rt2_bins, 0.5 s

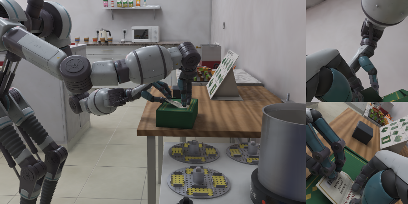R 866 14 147, 0 -1 -100, -9 100 -1, 16, tips 21 39 153, 30 76 154, 6 76 154. L 783 11 163, 91 2 -41, -41 -13 -90, 0, tips 22 -47 153, 30 -64 155, 6 -66 155. Base. Camera 1109 -1326 492, -27 93 -25, 96 28 -1

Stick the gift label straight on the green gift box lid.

0 128 128 128 128 128 128 219 128 128 128 129 129 128 129 128 129 129 128 132 128 128 128 231 128 135 128 128 120 128 128 121 128 128 128 128
